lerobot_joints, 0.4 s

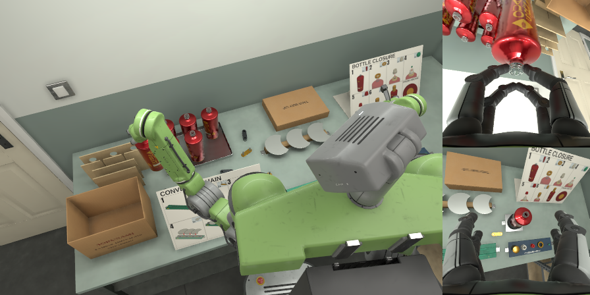R joints 25 -33 96 64 42 -105 88, 553 -374 360, 64 -14 -75, 13 -95 29, 126, tips 18 -74 147, 18 74 147, -18 74 147, -18 -74 147. L joints 44 9 66 75 64 -142 -40, 496 548 454, 55 34 -76, -53 84 -1, 18, tips 19 16 146, 18 -18 146, -18 -5 145, -18 5 145. Torso joints 769. Base. Camera -209 272 1297, 58 -1 -82, -9 -99 -6
{"right_j1.pos": 24.8, "right_j2.pos": -32.5, "right_j3.pos": 96.4, "right_j4.pos": 63.8, "right_j5.pos": 41.6, "right_j6.pos": -105.4, "right_j7.pos": 87.6, "right_grip.pos": 100, "right_thumb_x.pos": 18.4, "right_thumb_y.pos": -73.8, "right_thumb_z.pos": 146.7, "right_index_x.pos": 18.4, "right_index_y.pos": 73.7, "right_index_z.pos": 146.7, "right_middle_x.pos": -18.4, "right_middle_y.pos": 73.7, "right_middle_z.pos": 146.7, "right_ring_x.pos": -18.4, "right_ring_y.pos": -73.7, "right_ring_z.pos": 146.7, "left_j1.pos": 43.7, "left_j2.pos": 8.7, "left_j3.pos": 66.4, "left_j4.pos": 74.9, "left_j5.pos": 63.7, "left_j6.pos": -142.1, "left_j7.pos": -40.0, "left_grip.pos": 14, "left_thumb_x.pos": 18.8, "left_thumb_y.pos": 16.5, "left_thumb_z.pos": 146.2, "left_index_x.pos": 18.4, "left_index_y.pos": -17.7, "left_index_z.pos": 146.1, "left_middle_x.pos": -18.4, "left_middle_y.pos": -5.0, "left_middle_z.pos": 145.2, "left_ring_x.pos": -18.4, "left_ring_y.pos": 4.9, "left_ring_z.pos": 145.1, "t1.pos": 768.9, "forward.pos": 0.0, "left.pos": 0.0, "turn_left.pos": 0.0}

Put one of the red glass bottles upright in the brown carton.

{"right_j1.pos": 24.9, "right_j2.pos": -32.5, "right_j3.pos": 96.3, "right_j4.pos": 63.8, "right_j5.pos": 41.6, "right_j6.pos": -105.3, "right_j7.pos": 87.5, "right_grip.pos": 100, "right_thumb_x.pos": 18.4, "right_thumb_y.pos": -73.8, "right_thumb_z.pos": 146.7, "right_index_x.pos": 18.4, "right_index_y.pos": 73.6, "right_index_z.pos": 146.7, "right_middle_x.pos": -18.4, "right_middle_y.pos": 73.6, "right_middle_z.pos": 146.7, "right_ring_x.pos": -18.4, "right_ring_y.pos": -73.6, "right_ring_z.pos": 146.7, "left_j1.pos": 54.5, "left_j2.pos": 12.2, "left_j3.pos": 64.5, "left_j4.pos": 71.9, "left_j5.pos": 62.1, "left_j6.pos": -139.6, "left_j7.pos": -42.9, "left_grip.pos": 2, "left_thumb_x.pos": 18.5, "left_thumb_y.pos": -4.6, "left_thumb_z.pos": 136.4, "left_index_x.pos": 18.4, "left_index_y.pos": 12.2, "left_index_z.pos": 131.1, "left_middle_x.pos": -18.4, "left_middle_y.pos": 21.3, "left_middle_z.pos": 128.8, "left_ring_x.pos": -18.4, "left_ring_y.pos": -21.4, "left_ring_z.pos": 128.7, "t1.pos": 769.1, "forward.pos": -0.1, "left.pos": 0.1, "turn_left.pos": 0.0}
